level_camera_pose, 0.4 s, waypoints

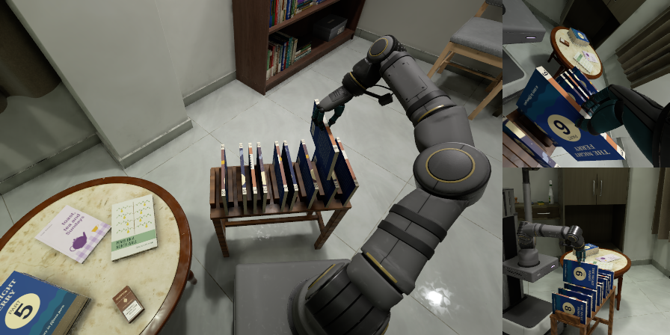R 211 471 503, 5 100 1, -99 5 -12, 6, tips 12 30 104, 19 49 105, 4 48 105. Base. Camera 1235, 0 80 60, 100 0 0
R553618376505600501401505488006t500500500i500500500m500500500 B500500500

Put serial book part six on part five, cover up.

R538613383527596507407528478000t502521492i498489496m500490495
